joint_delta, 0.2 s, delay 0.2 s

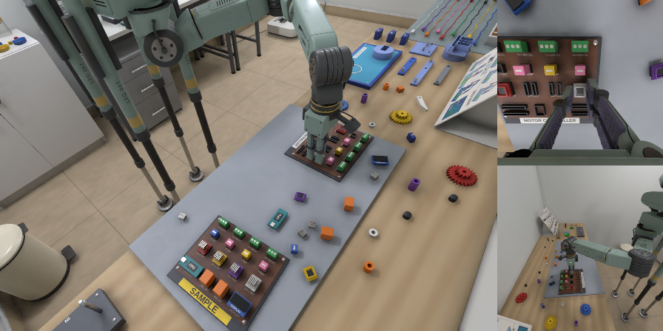R joints -54 102 94 102 79 83 -44, 732 29 42, 0 0 -100, -5 -100 0, 21. Torso joints 613. Base. Camera 931 -441 570, -47 47 -75, 78 61 -10

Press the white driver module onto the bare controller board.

R499501500501499500500510 B500500500
